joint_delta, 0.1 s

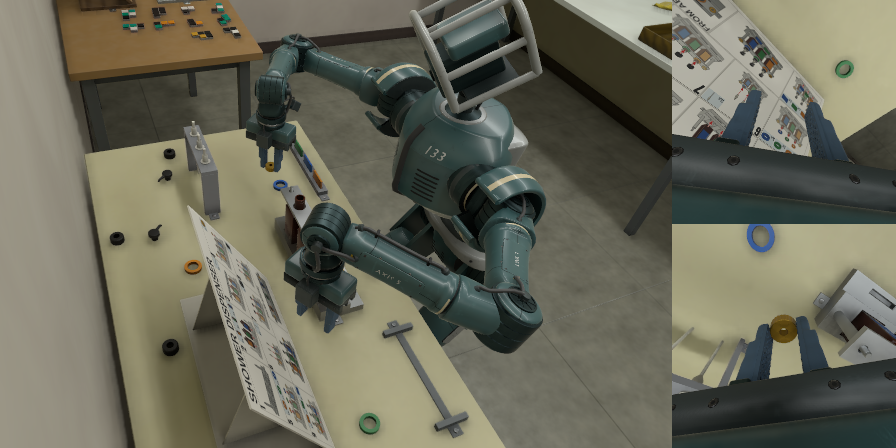R joints 91 58 -78 121 -83 101 -161, 379 -230 145, 0 0 -100, -70 72 0, 26. L joints 107 53 -86 93 101 -107 -107, 471 292 231, 0 0 -100, -53 85 0, 47. Torso joints 292. Base. Camera 724 798 995, -34 -64 -69, -92 39 9

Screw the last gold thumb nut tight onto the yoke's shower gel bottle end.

R517416517508527517487474 B500500500
